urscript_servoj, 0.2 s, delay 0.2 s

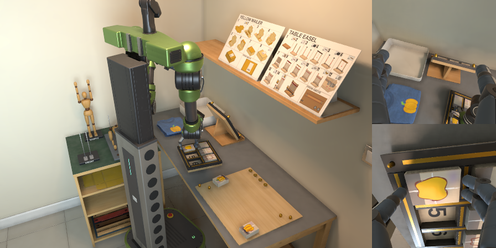R joints -44 12 69 36 -97 67, 337 113 52, -1 -2 -100, 91 -41 0, 84, tips 0 -51 145, 12 50 146, -12 50 147. L joints 44 8 140 86 -112 83, 475 324 516, 81 -18 -55, -14 -98 11, 126, tips 0 75 145, 12 -74 147, -12 -74 147. Torso joints 746. Base. Camera -790 -1274 1268, 54 67 -50, 77 -64 -3
servoj([-0.7642, 0.2027, 1.2065, 0.6342, -1.6980, 1.1771]) # right
rq_move(85) # right
set_thumb([0.000, -0.051, 0.145]) # right
set_index([0.012, 0.050, 0.146]) # right
set_middle([-0.012, 0.050, 0.147]) # right
servoj([0.7653, 0.1446, 2.4363, 1.5067, -1.9572, 1.4532]) # left
rq_move(0) # left
set_thumb([0.000, 0.075, 0.145]) # left
set_index([0.012, -0.074, 0.147]) # left
set_middle([-0.012, -0.074, 0.147]) # left
set_torso([0.746])
set_base([0.000, 0.000, 0.0000])

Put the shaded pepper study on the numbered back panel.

servoj([-0.7469, 0.1564, 1.3489, 0.6518, -1.7541, 1.2640]) # right
rq_move(84) # right
set_middle([-0.012, 0.051, 0.147]) # right
set_base([0.000, 0.000, 0.0001])
